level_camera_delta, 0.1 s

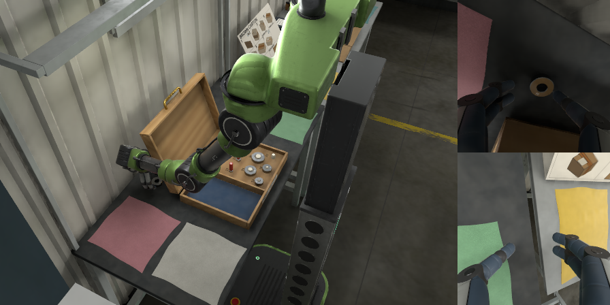R 281 1274 1703, -2 93 37, 45 -32 83, 59, tips 0 -39 145, 12 38 147, -12 38 147. L -317 1312 1092, 21 98 0, 14 -3 99, 61, tips 0 40 145, 12 -39 147, -12 -38 147. Base. Camera 1357, 0 73 69, 100 0 0

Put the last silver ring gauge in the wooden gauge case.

R500499500500500500501t500500500i500500500m500500500 L501504504i500500500m500500500 B500500500
